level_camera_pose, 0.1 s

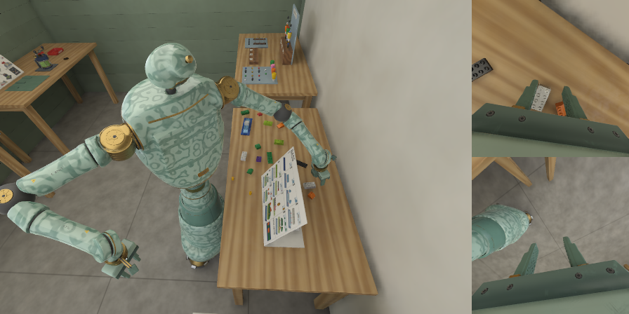R -410 864 241, 0 100 -1, -35 -1 -94, 50. L 436 1018 729, 22 97 5, 26 -1 -96, 49. Base. Camera 1087, -2 74 67, 100 3 0
R398716310500600499465499406050 L609754432522597505526499404049 B500500500

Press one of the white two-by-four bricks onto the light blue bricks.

L602755432514599502518500402049
